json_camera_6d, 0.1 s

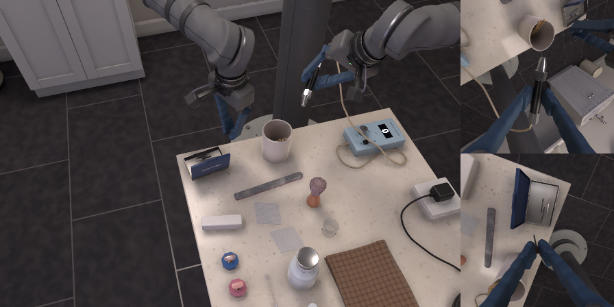R 4 -54 986, 2 60 80, -68 -58 45, 4. L 187 -168 932, -41 17 90, -84 -44 -30, 17. Camera 1611, -2 -60 -80
{"right": {"position": [0.004, -0.054, 0.986], "rotation": [-0.736, 0.549, -0.396, -0.677, -0.583, 0.450], "gripper": 0.004}, "left": {"position": [0.187, -0.168, 0.932], "rotation": [-0.347, 0.880, -0.325, -0.843, -0.444, -0.303], "gripper": 0.017}}

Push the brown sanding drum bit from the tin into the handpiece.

{"right": {"position": [0.005, -0.059, 0.974], "rotation": [-0.593, 0.655, -0.469, -0.805, -0.466, 0.368], "gripper": 0.000}, "left": {"position": [0.187, -0.168, 0.932], "rotation": [-0.346, 0.880, -0.324, -0.843, -0.444, -0.304], "gripper": 0.000}}
